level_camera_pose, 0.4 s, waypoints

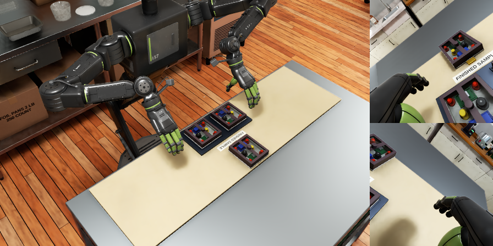R -61 996 887, 0 100 0, 66 0 -75, 96, tips 15 -20 119, 21 113 119, 4 114 121, -13 114 118, -28 109 99. L 227 1018 1136, -3 100 -2, -65 0 76, 96, tips 16 19 119, 21 -114 120, 4 -114 121, -13 -114 117, -28 -110 98. Base. Camera 1122, 0 72 70, 100 0 0
R485749472500600500566500425096t500500500i500500500m500500500r500500500l500500500 L557754534497600498435500576096t500500500i500500500m500500500r500500500l500500500 B500500500

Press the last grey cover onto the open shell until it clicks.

Rr500499500l499503498 L574748549499600499435500576096t499500500l500498499
